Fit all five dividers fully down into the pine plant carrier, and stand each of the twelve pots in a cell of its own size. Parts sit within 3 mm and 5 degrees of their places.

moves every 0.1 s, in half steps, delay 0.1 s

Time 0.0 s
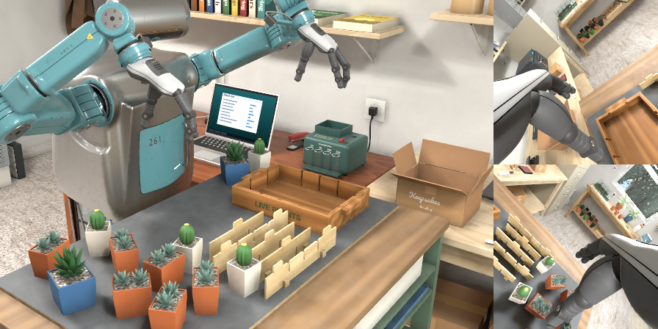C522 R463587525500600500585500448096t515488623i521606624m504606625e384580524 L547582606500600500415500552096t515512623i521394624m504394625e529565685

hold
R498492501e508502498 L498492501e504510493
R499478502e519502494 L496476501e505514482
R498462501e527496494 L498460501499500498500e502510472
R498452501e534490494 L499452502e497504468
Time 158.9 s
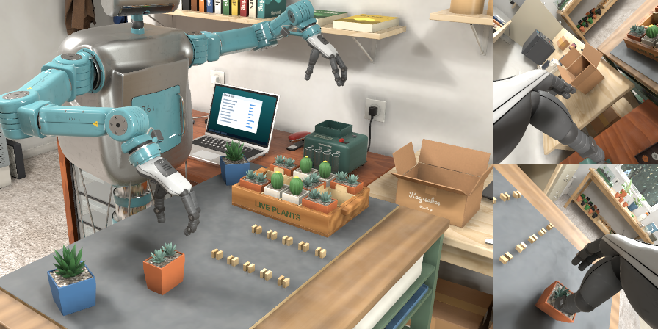C522 R463636515500600500583500444062t515508624i521585625m504586625e377591559 L563604702500600500420500560096t515512623i521394624m504394625e517584778

R484502482
hold
hold
hold
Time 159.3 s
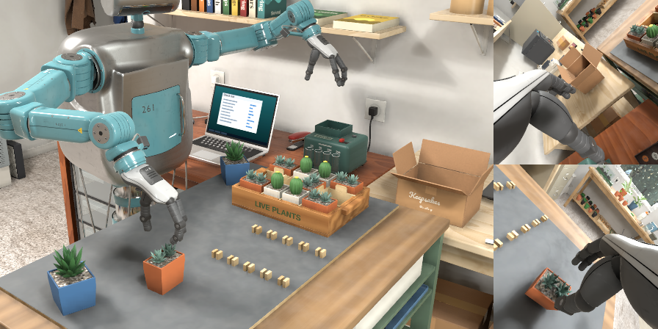C522 R460636511500600500583500444062t515508624i521585625m504586625e376591559 L563605702500600500420500560096t515512623i521394624m504394625e517584778

R502520499
R502542499
R502556499
R500556500
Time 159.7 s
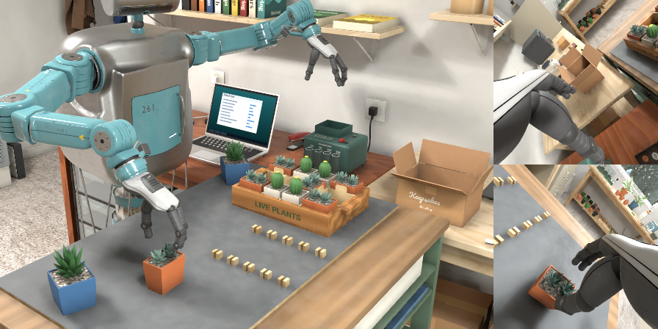C522 R460643511500600500583500444062t515508624i521585625m504586625e377593559 L563605702500600500420500560096t515512623i521394624m504394625e517584778

R500546500
R500534500
R500518500
hold
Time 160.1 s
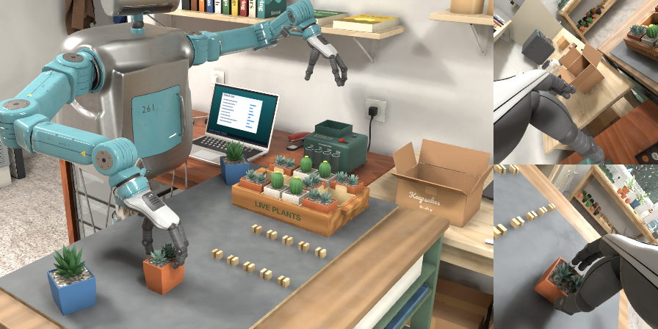C522 R460651511500600500583500444062t515508624i521585625m504586625e377596559 L563605702500600500420500560096t515512623i521394624m504394625e517584778

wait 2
Rt500505500i500495500m500495500
hold
Rt500505500i500495500m500495500
Rt500504500i500495500m500495500
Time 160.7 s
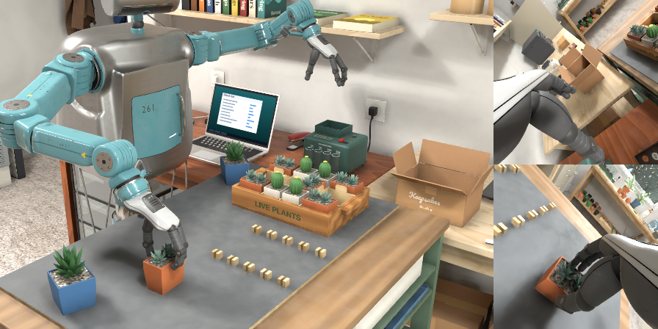C522 R460651511500600500583500444054t515512624i521581625m504581625e377596559 L563605702500600500420500560096t515512623i521394624m504394625e517584778

Rt500504500i500495500m500495500
Rt500504500i500495500m500495500
Rt500501500i500499500m500501500
Rt500506499i500497499m500500499
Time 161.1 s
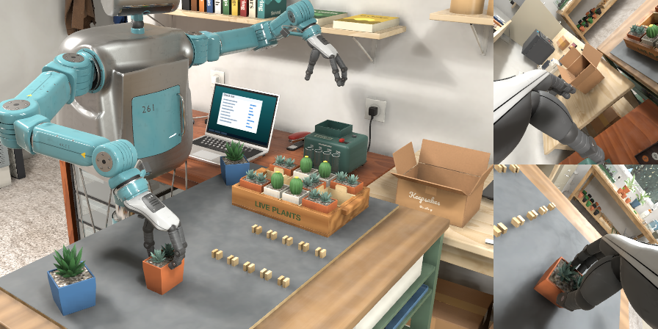C522 R460651511500600500583500444048t515515625i521577625m504578625e377596559 L563605702500600500420500560096t515512623i521394624m504394625e517584778

Rt501511498i499494499m500498499
Rt501513498i499492499m500496499
R500494500
R500482500t501513499i500490499m500494500
R502462501
